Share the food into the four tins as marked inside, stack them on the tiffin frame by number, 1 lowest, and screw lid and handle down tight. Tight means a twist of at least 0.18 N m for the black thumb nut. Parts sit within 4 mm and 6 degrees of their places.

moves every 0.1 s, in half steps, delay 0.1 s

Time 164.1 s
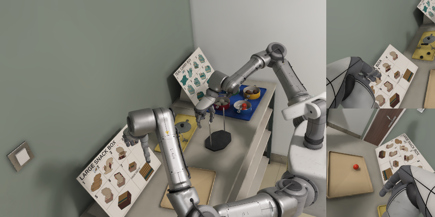C534 R517741551500600501412501452035t513516635i516585636m506547580r489543571e619685606 L450687458500600500551500414104t509510633i525388635m506387635r489387631e494698384

R441548416498470501500e393522478
R443554420499470503500e396528474
R443556420499472503500
R443556420499472503500
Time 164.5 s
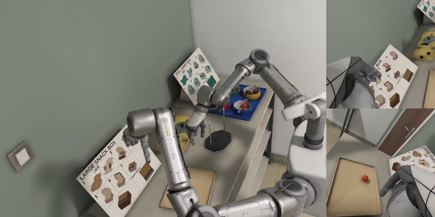C534 R502753531501600500427501432035t513516635i516585636m506547580r489543571e592690599 L450687458500600500551500414104t509510633i525388635m507387635r489387631e494698384

R443556420499472503500
R441556421499472503500e402550452
R441558421499474503500e406552446
R443556422499476503500e411556442
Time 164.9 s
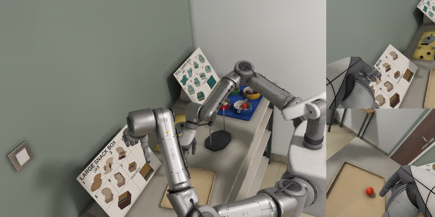C534 R490765514500600500442500419035t513516635i516585636m506547580r489543571e571699588 L450687458500600500551500414104t509510633i525388635m507387635r489387631e494698384

R447560425499476503500e416562440
R448562428501478502500
R456560442501482502500
R471552462499488503500
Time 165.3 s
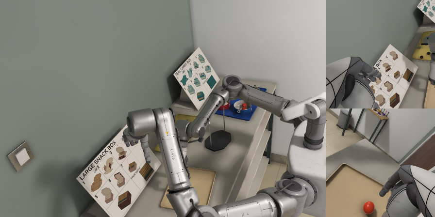C534 R479777498501600501456501410035t513516635i516585636m506547580r489543571e556711576 L450687458500600501551500414104t509510633i525388635m507387635r489387631e494698384

R487534484
R498514496
hold
R503500501500500500500
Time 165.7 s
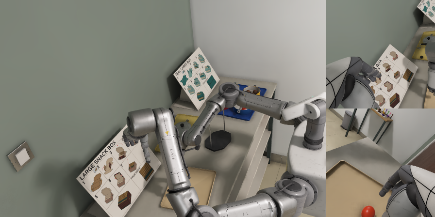C534 R477782496500600500458500409035t513516635i516585636m506547580r489543571e553715574 L450686458500600501551500414104t509510633i525388635m507387635r489387631e494698384

hold
hold
R503518503t501503500i500496500
R503540503t501507500i500493500
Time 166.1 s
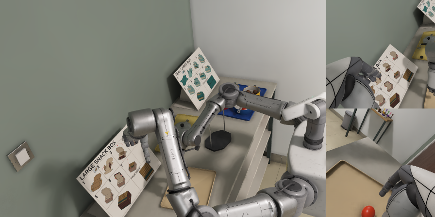C534 R477783496500600500458500409034t513516635i516585636m506547580r489543571e553716573 L450687458500600501551500414104t509510633i525388635m506387635r489387631e494698384

R503550503t502510500i500490500e491528495
R503542501t502511500i500489500
R504526498t502511500
Rt501504500i500494500
